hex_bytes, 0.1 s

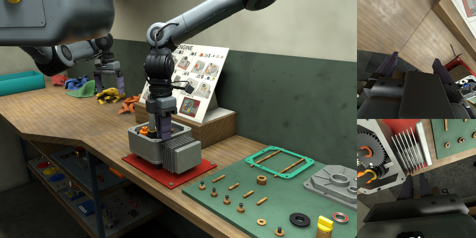R -59 365 872, 0 100 -1, 52 -1 -86, 20. L -304 328 1286, 0 100 0, 94 0 -34, 94. Base. Camera 521, -1 34 94, 100 4 0

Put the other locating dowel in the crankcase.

84694A83A800800800C98800800800800800800000800800800
